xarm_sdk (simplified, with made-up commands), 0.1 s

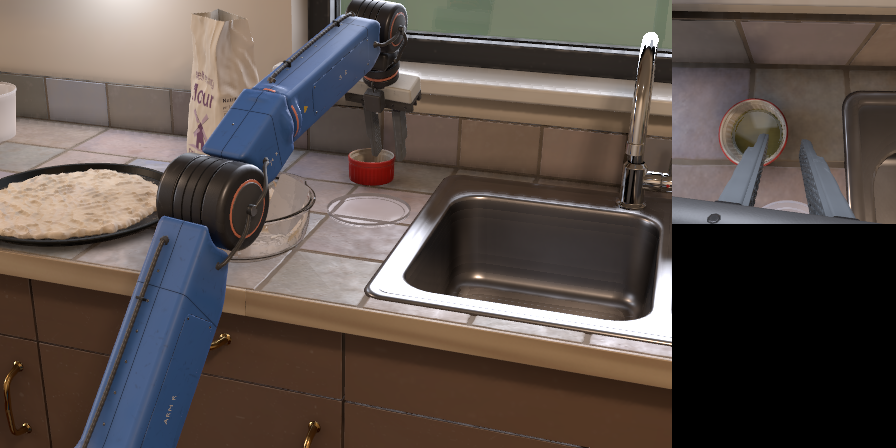R 1150 -221 978, 38 0 -93, -12 -99 -5, 38. Camera -533 -702 1558, 87 30 -39, 33 -94 0
arm.set_servo_cartesian([1150.2, -220.9, 978.1, -176.9, -21.9, -8.0])
arm.set_gripper_position(252)

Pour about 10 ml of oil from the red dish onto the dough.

arm.set_servo_cartesian([1163.2, -221.9, 957.7, -176.9, -22.0, -8.0])
